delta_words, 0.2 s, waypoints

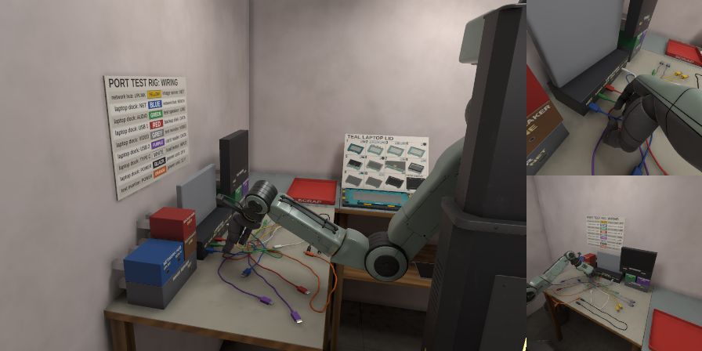R -109 505 962, -42 91 -4, 5 7 100, 13, tips 22 34 129, 23 79 130, 7 52 89, -13 49 80. Base. Camera 545, 0 27 96, 100 -1 0

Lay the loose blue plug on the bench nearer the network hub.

R right 37 up 11 near 15 tipnear 1 ccw 28 tipright 4 close 1t500500500i500499500m500500500r500500500 B500500500
